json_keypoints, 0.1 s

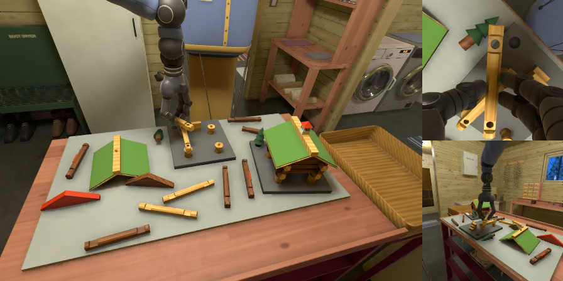R 611 -134 138, -1 0 -100, -81 58 1, 13, tips 0 -19 176, 15 17 178, -15 17 178. Base. Camera 1296 -7 617, -76 1 -65, -2 100 5
{"arm": {"points": [612.4, -133.7, 257.6, 624.8, -143.8, 137.5, 597.8, -124.4, 137.7], "thumb": [0.0, -18.8, 176.3], "index": [15.2, 16.9, 178.4], "middle": [-15.2, 17.0, 178.0]}, "base": [0.0, 0.0, 0.000]}

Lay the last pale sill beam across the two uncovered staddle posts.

{"arm": {"points": [614.4, -101.1, 259.9, 620.4, -108.3, 139.8, 606.1, -94.0, 139.9], "thumb": [0.0, -9.9, 172.8], "index": [15.2, 9.4, 175.6], "middle": [-15.2, 9.5, 175.3]}}
